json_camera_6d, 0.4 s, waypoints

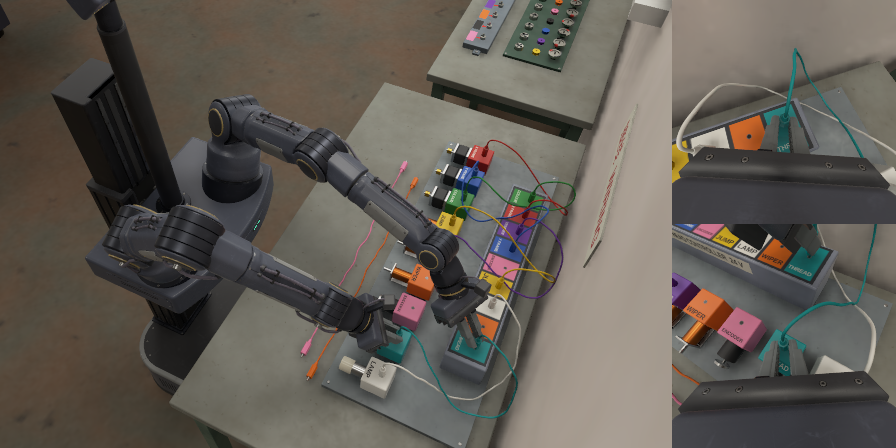R 129 242 1282, 64 38 67, 15 79 -59, 13. L 294 244 1245, 41 86 30, -78 50 -38, 13. Base. Camera 1262, 0 -60 -80
{"right": {"position": [0.129, 0.242, 1.282], "rotation": [0.758, -0.478, -0.444, 0.150, 0.790, -0.594], "gripper": 0.013}, "left": {"position": [0.294, 0.244, 1.245], "rotation": [0.477, 0.084, -0.875, -0.779, 0.500, -0.377], "gripper": 0.013}, "base": [0.000, 0.000, 0.000]}

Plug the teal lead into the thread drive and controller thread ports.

{"right": {"position": [0.129, 0.251, 1.294], "rotation": [0.759, -0.477, -0.443, 0.149, 0.790, -0.595], "gripper": 0.000}, "left": {"position": [0.293, 0.254, 1.261], "rotation": [0.479, 0.094, -0.873, -0.779, 0.504, -0.373], "gripper": 0.000}, "base": [0.000, 0.000, 0.000]}
